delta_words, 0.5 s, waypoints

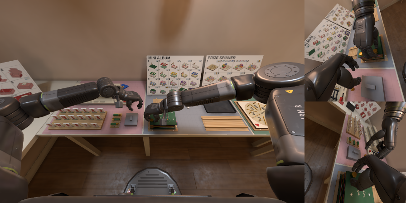R -3 525 317, 1 100 0, -92 1 38, 23, tips 14 27 124, 23 65 125, 6 65 125, -10 41 59, -22 40 54. L -102 487 378, 0 100 0, -87 0 -50, 28, tips 15 -25 125, 24 -68 125, 6 -68 126, -10 -40 66, -21 -39 59. Base. Head 0 47. Camera 601, 0 75 66, 100 0 0

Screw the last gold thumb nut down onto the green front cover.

R up 1 away 2 ccw 27 open 1t500501500i500501500m501501500r500500503l501500504 L right 0 close 1t500500500i500500500m500500500r500500500l500500500 B500500500
